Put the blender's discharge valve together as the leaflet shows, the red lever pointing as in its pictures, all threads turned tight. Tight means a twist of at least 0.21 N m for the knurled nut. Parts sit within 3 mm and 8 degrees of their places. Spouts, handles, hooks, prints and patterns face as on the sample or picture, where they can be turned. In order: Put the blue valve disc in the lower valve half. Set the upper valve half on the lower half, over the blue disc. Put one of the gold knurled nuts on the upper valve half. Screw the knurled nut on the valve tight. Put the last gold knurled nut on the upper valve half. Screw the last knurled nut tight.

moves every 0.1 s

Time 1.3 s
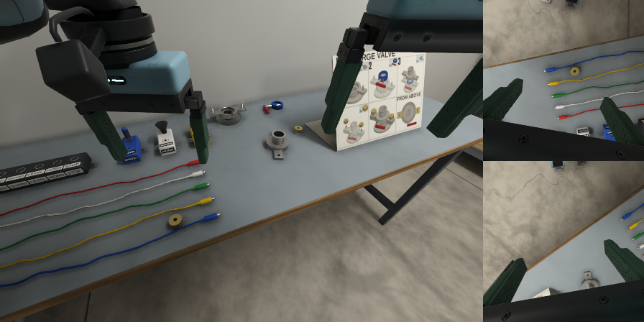C543 R538529294500600499400500506110e606498265 L470545300499600500400499505110e397505281

L500500500500500500468
L499502503500502500500
L497505507500505500500
L493510516500511500500
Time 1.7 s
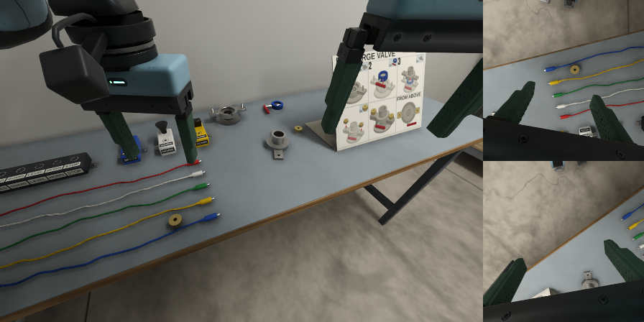C543 R538529294500600499400500506110e606498265 L469546302499600500401499510078e397506282

L490515525500517500500
L487519534500522500500
L484523540500527500500
L482526543500529500500e496521506
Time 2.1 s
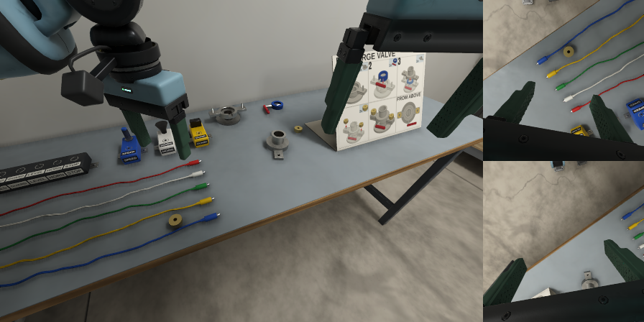C543 R538529294500600499400500506110e606498265 L463555317499600499410500544078e395515285

L482527544501530500500e498520506
L483526544501530500500e501520507
L483526544501531499500e504519508
L483526545501531499500e507515508
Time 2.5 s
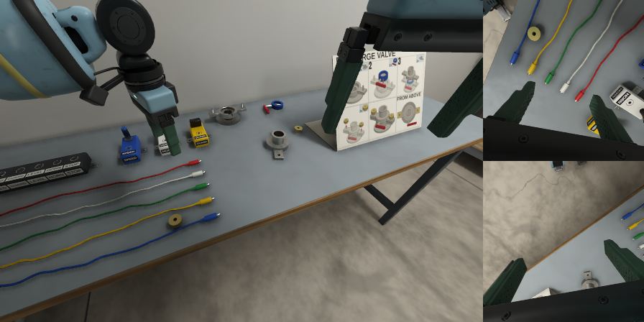C543 R538529294500600499400500506110e606498265 L455566335500600499438501579078e396523288

L482526545501530500500
L483526544501530500500
L483526544501530500500
L485524542501528500500
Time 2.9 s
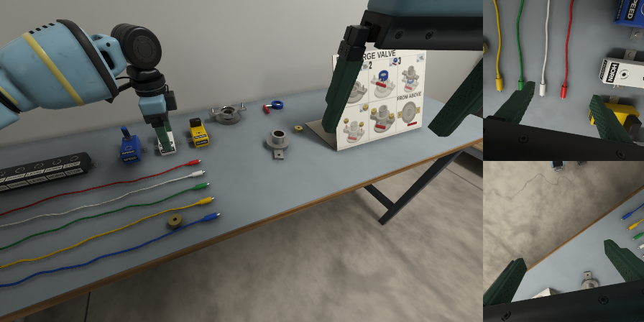C543 R538529294500600499400500506110e606498265 L447577354500600499477501597078e401530292

L487521537501525500500
L490516528502519500500
L493510518502512500500
L497505510501507500500
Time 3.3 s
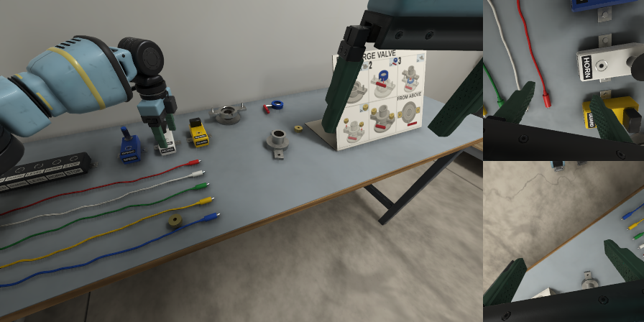C543 R538529294500600499400500506110e606498265 L443583364500600500502500600078e408534296

hold
hold
hold
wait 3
B501499500
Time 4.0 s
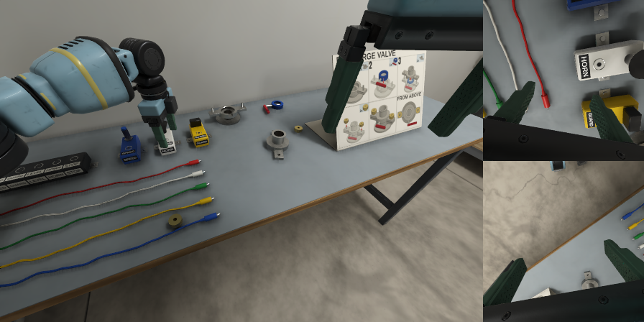C543 R538529294500600499400500506110e606498265 L443584365500600500503500600078e409534296

B503496501
B504493502
B506491502
L500500500 B508489502
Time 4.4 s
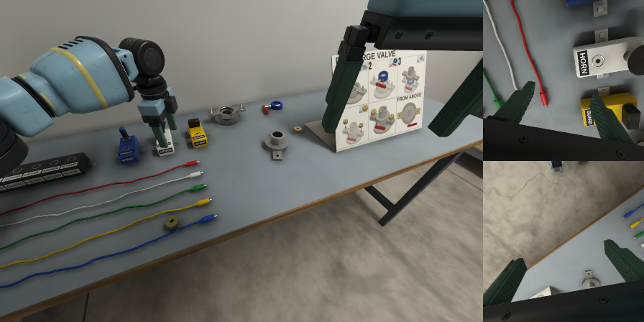C543 R538529294500600499400500506110e606498265 L443584365500600500503500600078e409534296

B510487503
B511484504
B513482504
B515479505
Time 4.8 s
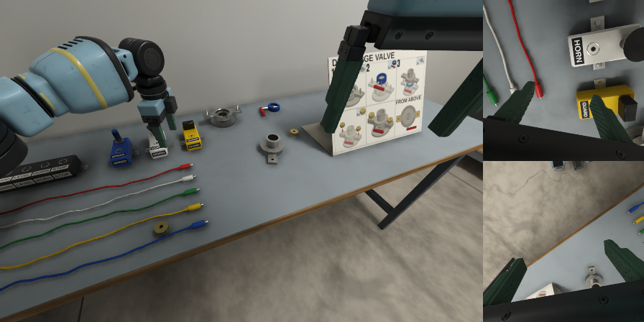C543 R538529294500600499400501506110e606498265 L443584365500600500503500600078e409534296

B516477505
B517476506
B519474506
B520472506
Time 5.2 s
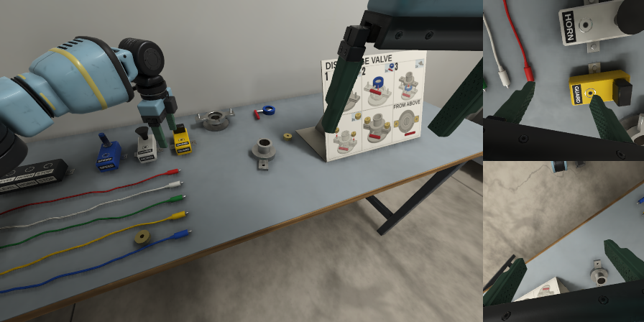C543 R538529294500600499400501506110e606498265 L443584365500600500503500600078e409534296

B522470507
B523468507
B524466508
B524465508
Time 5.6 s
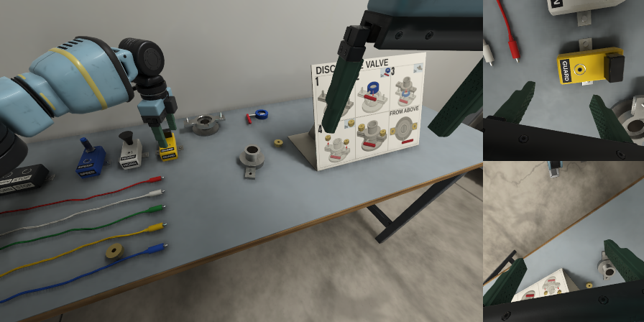C543 R538529294500600499400501506110e606498265 L443584365500600500503500600078e409534296

B526464508
B526463508
B527462509
B528462509
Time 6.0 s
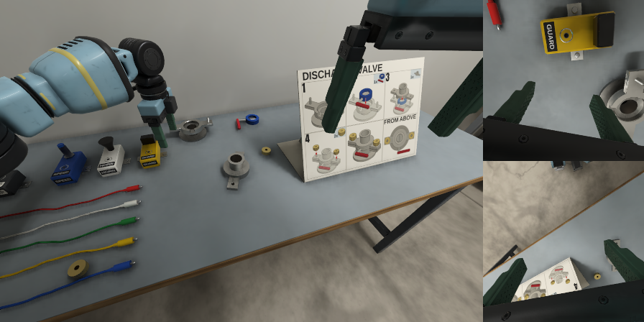C543 R538529294500600499400501506110e606498265 L443584365500600500503500600078e409534296

B529461509
B529460509
B529460509
B529459509
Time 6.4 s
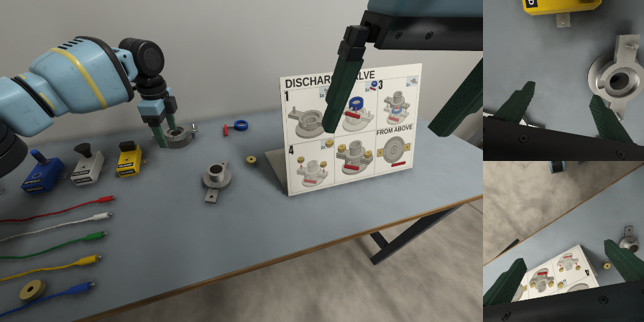C543 R538529294500600499400500506110e606498265 L443584365500600500503500600078e409534296

B529459509
B529460510
B529460510
B528460509
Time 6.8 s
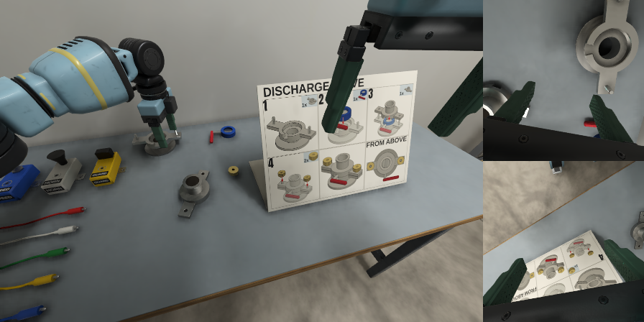C543 R538529294500600499400500506110e606498265 L443584365500600500503500600078e409534296

B528461509
B528461509
B527462509
B526463508
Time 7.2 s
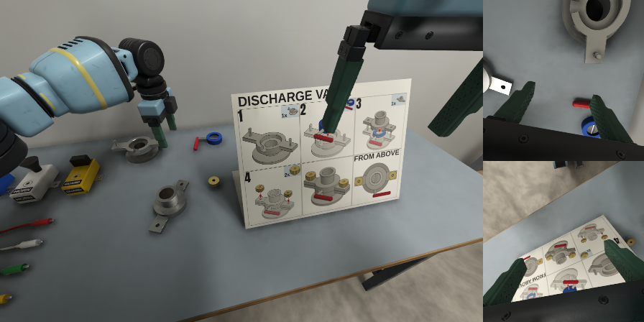C543 R538529294500600499400500506110e606498265 L443584365500600500503500600078e409534296

B526464508
B525465508
B524467507
L500500500 B522469507
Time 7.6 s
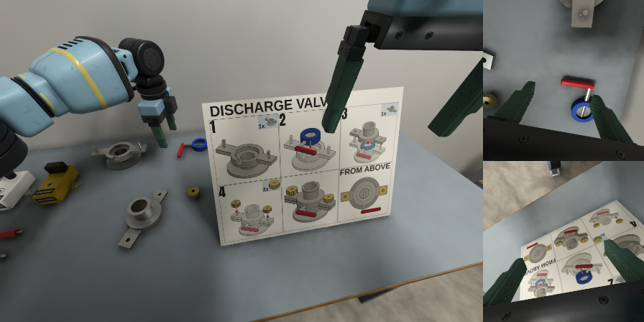C543 R538529294500600499400500506110e606498265 L443584365500600500503500600078e409534296

B521470507
B520472507
B519474506
B518476505
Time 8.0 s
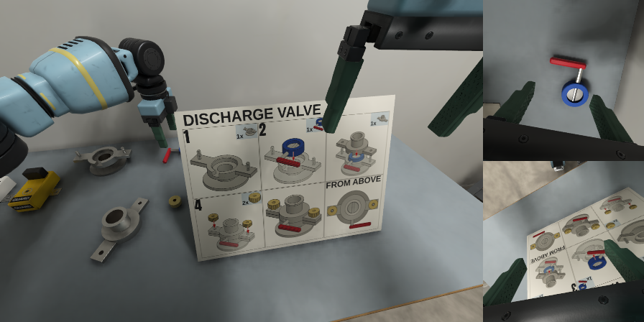C543 R538529294500600499400500506110e606498265 L443584365500600500503500600078e409534296

B516477505
B514479505
B513482504
B511485503
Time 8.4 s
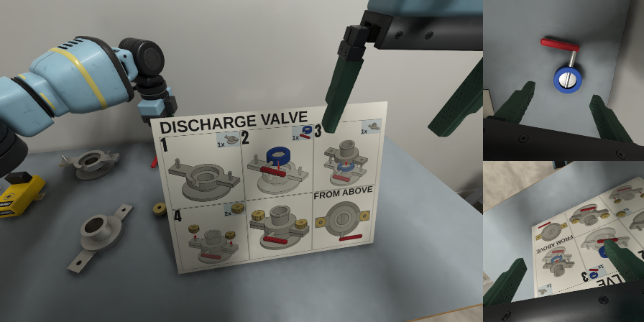C543 R538529294500600499400500506110e606498265 L443583365500600500503500600078e409534296

B509487503
B508489503
B506491502
B504494501
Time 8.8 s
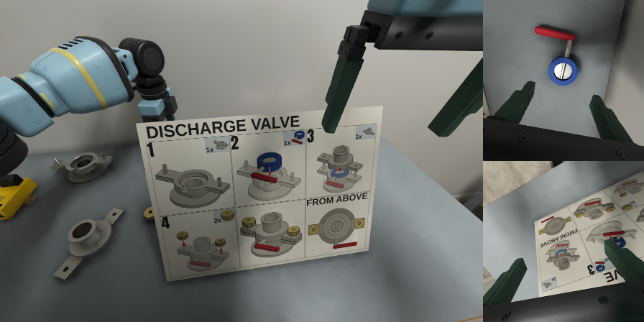C543 R538529294500600499400500506110e606498265 L443584365500600500503500600078e409534296

B503497501
hold
hold
hold
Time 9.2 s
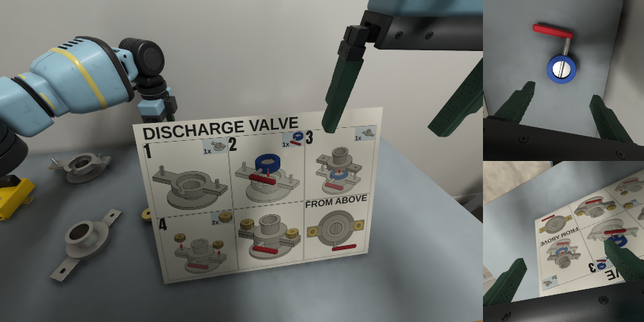C543 R538529294500600499400500506110e606498265 L443584365500600500503500600078e409534296

hold
hold
hold
L498501499
L495503498500499500500
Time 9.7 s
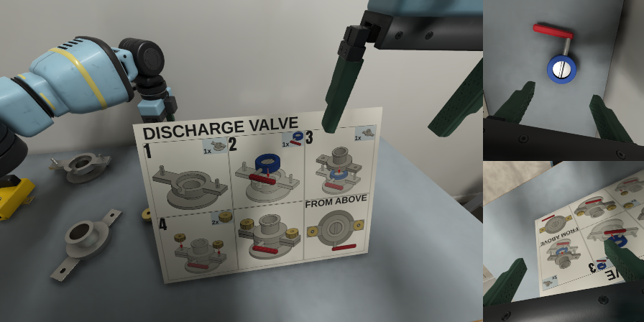C543 R538529294500600499400500506110e606498265 L443584365500600500503500600078e409534296

L494508498
L494514498500499500500
L494520498
L494525498500499500500
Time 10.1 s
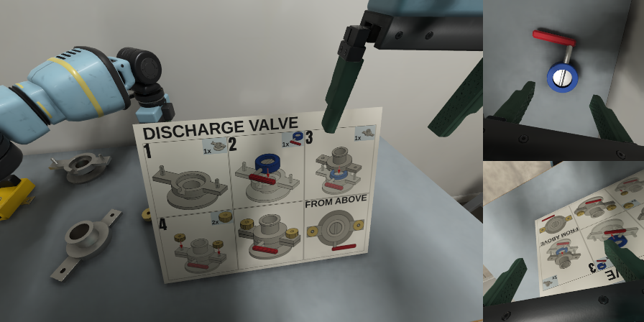C543 R538529294500600499400500506110e606498265 L440589364500600500502500600078e406537295

L497526499
L499524500
L501519500
L500514500
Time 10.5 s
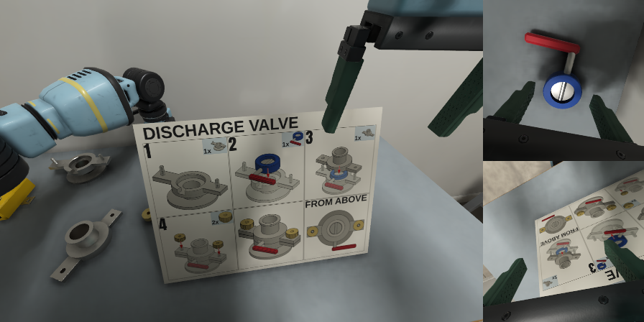C543 R538529294500600499400500506110e606498265 L439599363500600500501500600078e405543295

L500508500
L500505500
hold
hold
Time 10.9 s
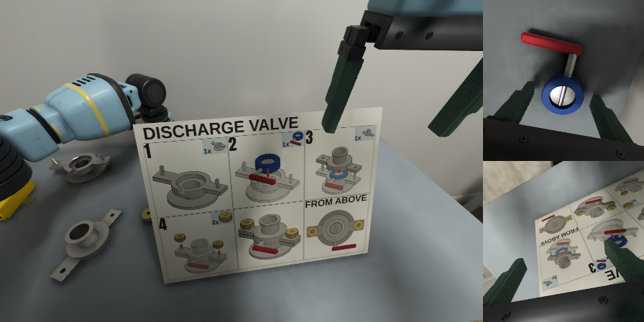C543 R538529294500600499400500506110e606498265 L439602363500600500501500600078e405544295

L500499500500500499467
hold
L500500500500500500500
hold
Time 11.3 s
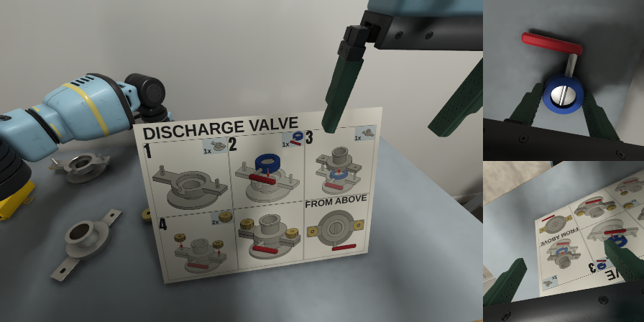C543 R538529294500600499400500506110e606498265 L439602363500600500501500600055e405544295

hold
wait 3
L499496500
L498490500500499500500
L494481499500495500500e496487499
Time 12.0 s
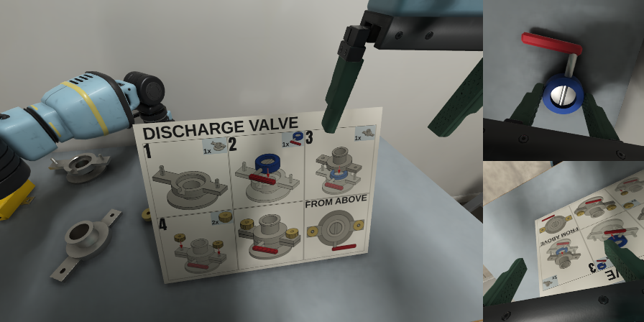C543 R538529294500600499400500506110e606498265 L439600363500600500501500600055e404543294

L488474497500490500500
L479468495500483500500
L472467493499478500500
L466472493499474500500
